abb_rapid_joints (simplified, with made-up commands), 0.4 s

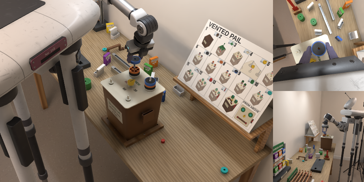R joints -24 118 80 134 68 102 13, 503 -171 332, 22 35 -91, 85 -53 0, 48. Torso joints 681. Base. Camera -485 -723 1117, 66 36 -65, 49 -87 1
MoveAbsJ [-24.1,117.5,79.6,133.7,68.2,101.9,12.7], v10, fine, tool0;
g_MoveTo 47.7;
Set_torso [681.0];
Set_base [0.0,0.0,0.0];

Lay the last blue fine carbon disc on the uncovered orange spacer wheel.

MoveAbsJ [-24.1,116.9,80.9,134.5,69.4,101.1,12.2], v20, fine, tool0;
g_MoveTo 45.2;
Set_base [0.0,0.1,0.0];
